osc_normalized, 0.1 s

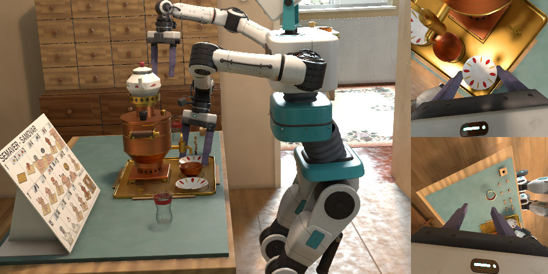R 532 -355 286, 7 12 -99, -86 50 0, 71. L 413 -10 38, 18 18 -97, 71 -70 0, 102. Base. Camera 329 1913 675, 2 -96 -28, -100 -1 -4

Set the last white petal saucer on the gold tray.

[0.000, 0.000, 0.000, 0.000, 0.000, 0.000, -0.10, 0.000, 0.000, 0.000, 0.000, 0.000, 0.000, -0.78, 0.000, 0.000, 0.000]
